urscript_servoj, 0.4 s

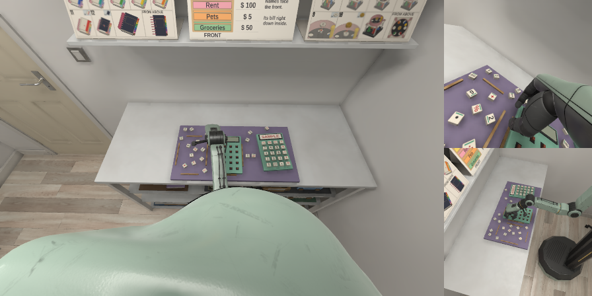R joints -23 9 95 3 -62 3, 603 261 935, 4 11 -99, 93 36 8, 14, tips 19 33 149, 21 80 150, 8 52 90, -14 48 79. Torso joints 788. Base. Camera 95 21 1754, 50 16 -85, 31 -95 0
servoj([-0.4060, 0.1575, 1.6550, 0.0488, -1.0837, 0.0521])
rq_move(223)
set_thumb([0.019, 0.033, 0.149])
set_index([0.021, 0.080, 0.150])
set_middle([0.008, 0.052, 0.090])
set_ring([-0.014, 0.048, 0.079])
set_torso([0.788])
set_base([0.000, 0.000, 0.0000])

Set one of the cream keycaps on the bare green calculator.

servoj([-0.5211, 0.2344, 1.5459, -0.2593, -1.0887, 0.5213])
set_thumb([0.019, 0.032, 0.149])
set_index([0.020, 0.080, 0.150])
set_ring([-0.014, 0.048, 0.080])
